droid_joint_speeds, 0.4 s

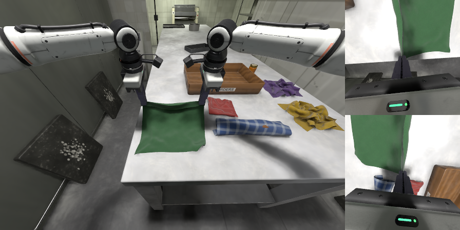R joints 106 27 -99 83 95 -84 -35, 561 -132 109, 18 0 -98, 98 1 18, 2. L joints 107 26 -100 83 97 -84 -33, 558 127 108, 18 0 -98, -98 -1 -18, 2. Torso joints 398. Base. Head 0 45. Camera 151 0 429, 71 0 -71, 0 -100 0

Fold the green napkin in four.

[0.02, -0.04, 0.02, -0.11, -0.04, 0.01, -0.06, 1.00, 0.01, -0.04, 0.02, -0.11, -0.04, 0.01, -0.06, 1.00, 0.000, 0.000, 0.000, 0.000, 0.00, 0.00]
